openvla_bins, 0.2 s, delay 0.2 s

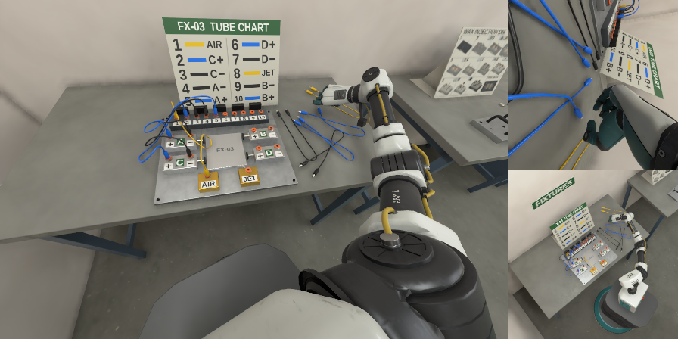R 302 -291 754, -4 -20 98, -100 -6 -5, 11, tips 17 29 106, 18 65 108, 6 44 74, -10 40 66, -21 39 59. Base. Head -27 48. Camera 487, 7 -54 -84

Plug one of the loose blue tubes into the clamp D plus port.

127 133 135 129 127 127 29 128 128 128 128 128 128 128 128 128 128 128 128 128 128 128 128 128 128 128 128
